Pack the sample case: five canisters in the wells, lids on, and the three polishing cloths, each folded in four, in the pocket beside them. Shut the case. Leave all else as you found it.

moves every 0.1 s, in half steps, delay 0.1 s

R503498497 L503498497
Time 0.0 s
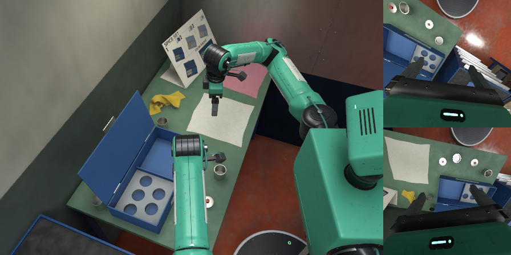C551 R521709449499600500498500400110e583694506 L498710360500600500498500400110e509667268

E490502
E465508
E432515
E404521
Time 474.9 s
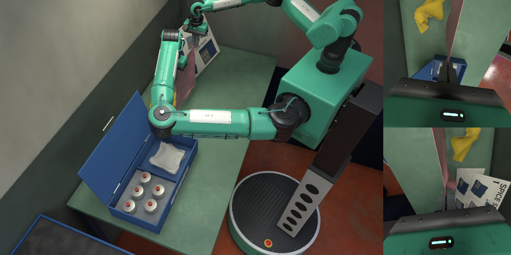C551 R504731567500600500407500536002e597668582 L480731507500600501593500464002e477695416

hold
hold
hold
hold
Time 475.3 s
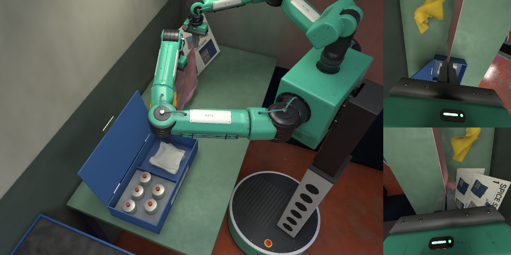C551 R504731568500600500407500536002e597668582 L480731507500600501593500464002e477695416

hold
hold
hold
hold
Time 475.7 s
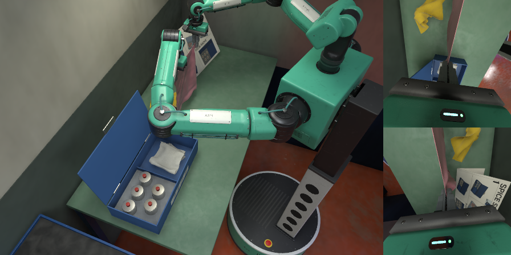C551 R504731568500600500407500536002e597668582 L480731507500600501593500464002e477695416

hold
hold
hold
hold
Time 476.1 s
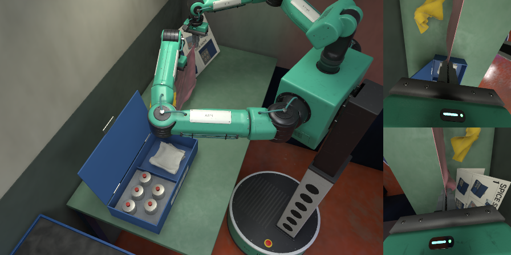C551 R504731568500600500407500536002e597668582 L480731507500600501593500464002e477695416

hold
hold
hold
hold
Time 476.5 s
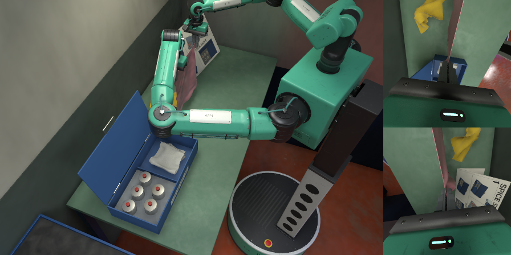C551 R504731568500600500407500536002e597668582 L480731507500600501593500464002e477695416

hold
hold
hold
hold
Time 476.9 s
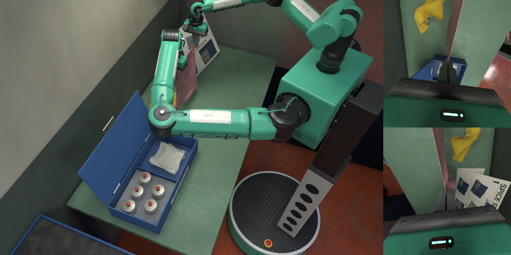C551 R504731568500600500407500536002e597668582 L480731507500600501593500464002e477695416

hold
hold
hold
hold
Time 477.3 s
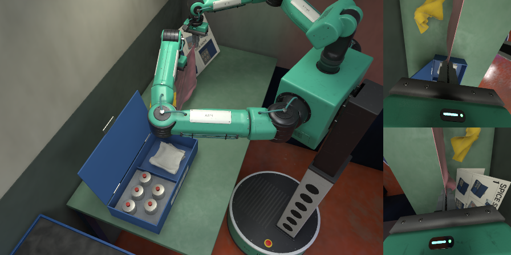C551 R504731568500600500407500536002e597668582 L480731507500600501593500464002e477695416

hold
hold
R504508502 L502506499
R501516502 L500516500
R500528503 L498528501
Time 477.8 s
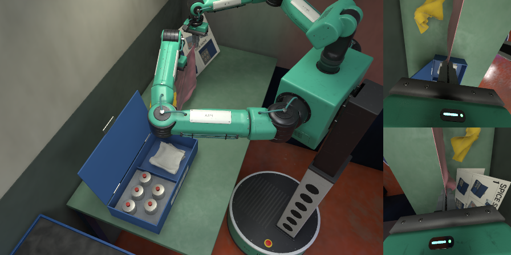C551 R504732568500600500407500536002e597669582 L480732507500600501593500464002e477695416

R496536505 L497536502
R496538505 L497540502
R500538503 L500538500
R512532499501500502500 L509532496500500503500
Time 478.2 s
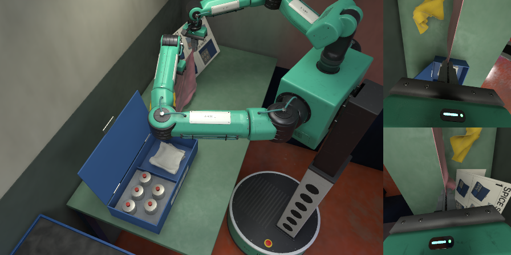C551 R502739568500600500407500536002e595673582 L478739508500600500593500464002e477698416

R523528494502500503500 L519530492501500504500
R530526491502500506500e516502516 L529526489502500506500
R532524490502500506500 L532522487
R535522490 L534522486501500504500
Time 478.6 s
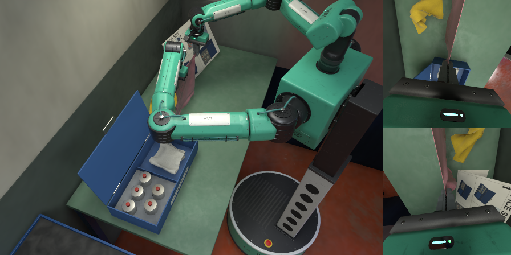C551 R504745567498600501407498536002e598674584 L480745507498600501593502464002e477701414

R536520489501500504500 L535522487501500504500
R542516487501500504500 L540518487501500504500
R547512484502500503500 L544512483501500504500
R550510484502500503500 L548510481501500504500
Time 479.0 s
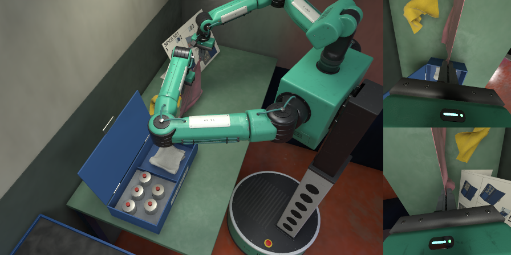C551 R512750564494600502407494536002e604673589 L488750504494600502593506464002e477703411

R549510482501500504500 L548510481502500503500e501502494
R549510482501500504500 L548512481502500503500e501502494
R547510484 L548512481501500504500e500506497
R547510484501500502500 L548510481e500508500
